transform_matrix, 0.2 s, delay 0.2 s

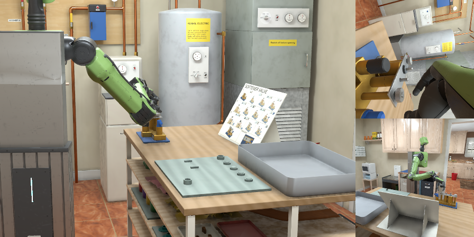R 548 -471 979, 22 -69 -69, 98 14 17, 20, tips 15 22 124, 15 71 126, 6 43 74, -10 40 66. Base. Camera -1981 -391 1401, 98 -7 -18, -7 -100 0
matrix: 0.023 0.976 0.217 0.548 0.710 0.137 -0.690 -0.471 -0.703 0.170 -0.690 0.979; gripper: 0.020; thumb: 0.015 0.022 0.124; index: 0.015 0.071 0.126; middle: 0.006 0.043 0.074; ring: -0.010 0.040 0.066
base: 0.000 0.000 0.000

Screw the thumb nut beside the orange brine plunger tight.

matrix: 0.024 0.976 0.216 0.550 0.709 0.135 -0.692 -0.471 -0.705 0.169 -0.689 0.980; thumb: 0.015 0.022 0.125
base: 0.000 0.000 0.073
